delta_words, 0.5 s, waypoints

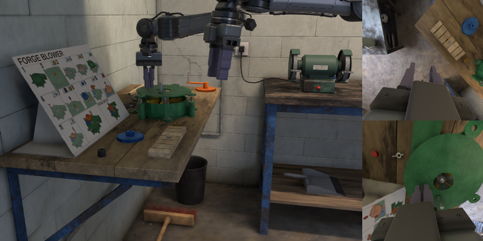R -124 254 1330, -2 100 0, 98 2 17, 10. L 93 145 898, -11 99 -5, -38 0 92, 39. Base. Camera 1217, 0 29 96, 100 0 0

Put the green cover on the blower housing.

R up 2 near 2 tipright 2 close 10 L left 1 away 1 tipaway 0 B500500500
